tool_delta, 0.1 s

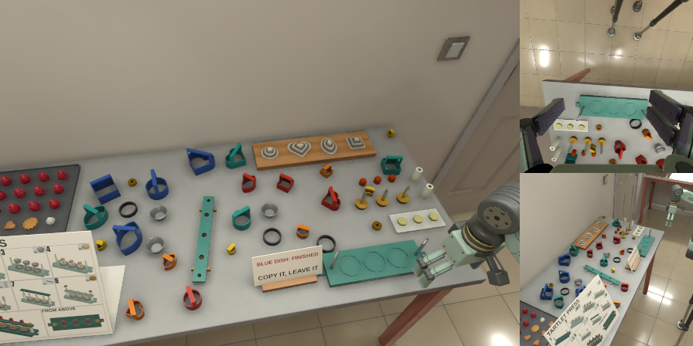R 418 718 334, 0 100 0, -97 0 -24, 120. Base. Camera 969, 1 76 65, 100 -1 0

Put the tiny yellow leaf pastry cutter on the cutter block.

R500500500500500500500 B547524494
